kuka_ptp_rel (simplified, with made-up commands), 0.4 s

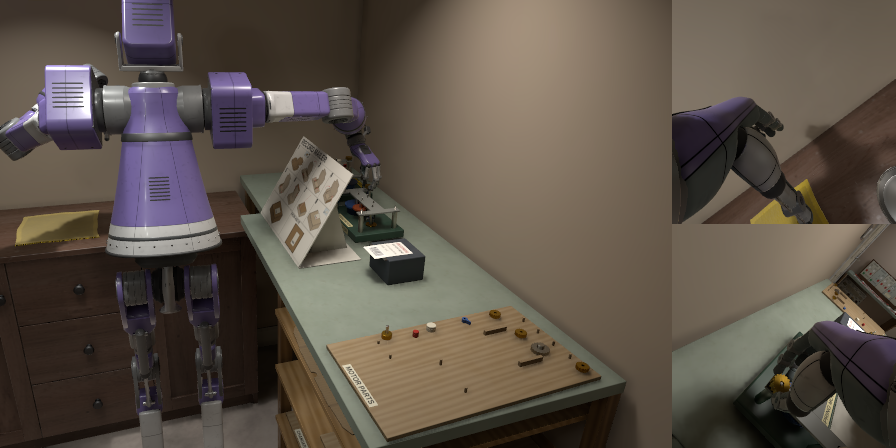R joints 109 83 -121 65 79 -96 142, 241 -670 109, 0 0 -100, -93 -36 0, 21, tips 13 29 124, 25 64 125, 6 66 125, -10 43 55. L joints 68 42 -41 116 44 -98 48, 496 175 245, 0 0 -100, -100 0 0, 96, tips 15 12 123, 21 -106 124, 4 -106 125, -13 -107 122. Torso joints 515. Base. Camera -1455 -59 725, 88 -26 -39, -27 -96 4

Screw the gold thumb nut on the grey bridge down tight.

R: PTP_REL {A1 0.22, A2 0.17, A3 0.21, A4 0.07, A5 -0.25, A6 -0.34, A7 -0.17}
R: GRIP(27.1)
R: SET_thumb({thumb_x 0.0, thumb_y -4.0, thumb_z 0.1})
R: SET_index({index_x 0.8, index_y 2.7, index_z 0.3})
R: SET_middle({middle_x -0.1, middle_y 2.0, middle_z 0.0})
